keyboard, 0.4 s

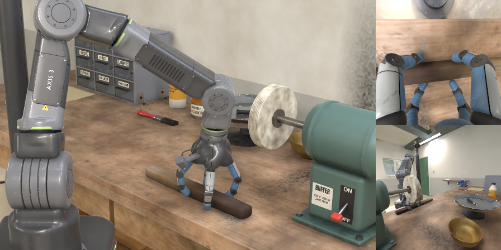R 45 610 1329, -8 98 16, 4 -16 99, 80, tips 0 -49 146, 47 0 146, 0 47 147, -47 0 147. Camera 632, 0 32 95, 100 0 0

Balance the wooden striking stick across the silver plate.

> x15 thumb 0 3 0 index -5 0 0 middle 0 -6 0 ring 5 0 0
